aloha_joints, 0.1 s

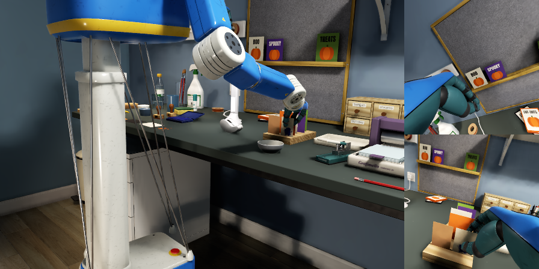R joints -17 34 -7 98 74 -24 -13, 459 -282 828, 26 51 -82, 96 -9 25, 18, tips 15 31 124, 21 63 125, 4 63 125. L joints 39 46 -18 116 25 -90 64, 639 222 1190, 33 -15 -93, -89 -38 -25, 0, tips 15 -41 124, 21 -51 126, 4 -50 125. Torso joints 736. Base. Camera -563 -1011 1034, 63 75 -21, 77 -64 1
[0.689, 0.797, -0.316, 2.016, 0.443, -1.569, 1.118, 0.00, 0.015, -0.041, 0.124, 0.021, -0.051, 0.126, 0.004, -0.050, 0.125, -0.299, 0.585, -0.119, 1.713, 1.286, -0.427, -0.227, 0.18, 0.015, 0.031, 0.124, 0.021, 0.063, 0.125, 0.004, 0.063, 0.125, 0.736, 0.000, 0.000, 0.000]

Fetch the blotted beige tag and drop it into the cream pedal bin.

[0.689, 0.797, -0.316, 2.016, 0.443, -1.569, 1.118, 0.00, 0.015, -0.044, 0.123, 0.020, -0.048, 0.124, 0.004, -0.049, 0.124, -0.299, 0.585, -0.119, 1.713, 1.284, -0.427, -0.226, 0.16, 0.015, 0.033, 0.124, 0.021, 0.061, 0.125, 0.004, 0.061, 0.125, 0.736, 0.000, 0.000, 0.000]
